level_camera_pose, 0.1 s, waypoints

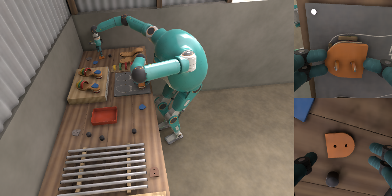R -504 902 1556, -1 100 1, -41 -1 91, 80, tips 0 -49 145, 12 48 146, -12 48 147. L -77 914 1070, -1 100 -1, -100 -1 -8, 48, tips 0 37 132, 12 -29 131, -12 -29 131. Base. Camera 956, -3 71 71, 100 4 0
R374726639499600501459499591080t500500500i500500500m500500500 L481728518499600499400499492048t500500500i500500500m500500500 B500500500

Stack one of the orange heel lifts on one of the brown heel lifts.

R374727639499600501459499591071t500505498i500495499m500496499 L481728518499600499400499492033t500497499i500502499m500502499
